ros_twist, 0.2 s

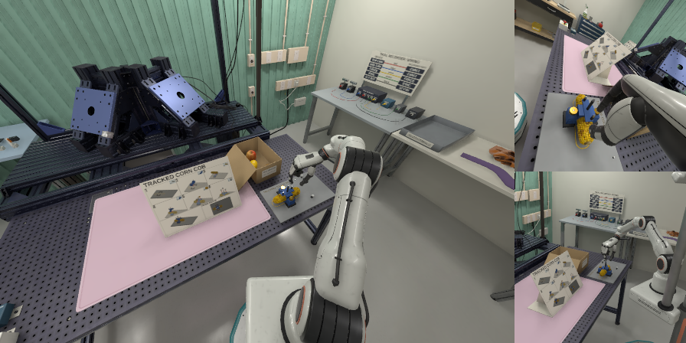R 656 -83 131, -12 20 -97, 8 98 19, 21, tips 22 36 177, 22 94 178, 9 62 105, -14 57 94, -30 55 85. Base. Camera 24 153 848, 71 -2 -71, -3 -100 0

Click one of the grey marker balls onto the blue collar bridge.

twist: {linear: {x: -0.013, y: -0.082, z: 0.009}, angular: {x: 0.16, y: 0.26, z: -0.56}}
gripper: {position: 0.008}
thumb: {thumb_x: -0.001, thumb_y: 0.033, thumb_z: -0.006}
index: {index_x: 0.004, index_y: -0.030, index_z: -0.007}
middle: {middle_x: 0.000, middle_y: 0.002, middle_z: -0.009}
ring: {ring_x: 0.000, ring_y: 0.005, ring_z: -0.009}
little: {little_x: 0.002, little_y: -0.001, little_z: -0.006}
cmd_vel: {linear: {x: 0.000, y: 0.000}, angular: {z: 0.00}}
